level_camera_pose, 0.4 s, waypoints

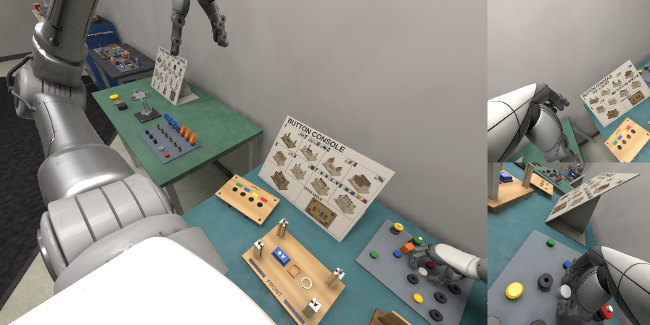R 557 683 219, 0 100 0, -43 0 90, 30, tips 15 26 134, 26 72 135, 7 72 135, -11 43 71. L -99 137 524, 0 100 0, -77 0 -64, 104, tips 9 10 133, 25 -112 135, 7 -113 135, -11 -113 131. Base. Head 50 44. Camera 1517, 0 70 71, 100 0 0
R639671305500600500457500590030t500500500i500500500m500500500r500500500 L475534381500600500423500436104t500500500i500500500m500500500r500500500 B500500500 E500500

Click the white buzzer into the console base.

R639671305500600500457500590017t501506500i500491500m500492500 B500501501
